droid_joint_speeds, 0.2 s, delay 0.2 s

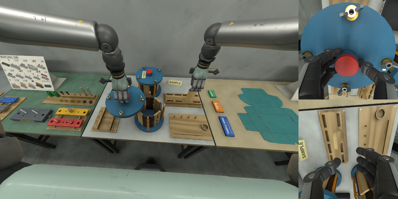R joints 120 28 -130 82 -69 29 -40, 614 -254 233, -1 -1 -100, -100 0 1, 35, tips 0 -26 144, 23 26 146, 0 27 147, -23 26 146. L joints 124 32 -119 113 -70 23 -13, 489 162 252, -1 0 -100, 100 -1 -1, 45, tips 0 30 144, 23 -23 146, 0 -34 147, -23 -23 146. Torso joints 768. Base. Camera 134 4 680, 62 3 -78, 5 -100 0

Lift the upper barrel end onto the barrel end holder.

[-0.08, -0.15, -0.14, -0.45, 0.01, 0.21, -0.27, 0.68, 0.000, 0.000, 0.000, 0.000, 0.000, 0.000, 0.000, 0.000, 0.000, 0.000, 0.000, 0.000, 0.23, 0.47, -0.28, 0.03, -0.14, 0.03, -0.52, 0.76, 0.000, 0.000, 0.000, 0.000, 0.000, 0.000, 0.000, 0.000, 0.000, 0.000, 0.000, 0.000, -0.013, 0.000, 0.000, 0.00]
